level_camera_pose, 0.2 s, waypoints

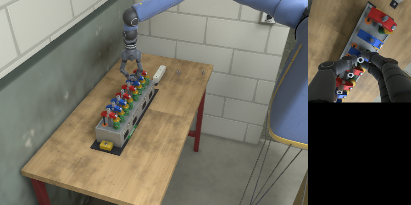R -120 957 1538, 0 100 -1, 99 0 13, 8, tips 0 -17 177, 15 12 178, -15 13 178. Base. Camera 1162, 0 60 80, 100 0 0
R470739635500600499599500513008t500500500i500500500m500500500 B500500500

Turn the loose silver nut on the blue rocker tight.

R470739635500600499599500485004i500499500m500494500
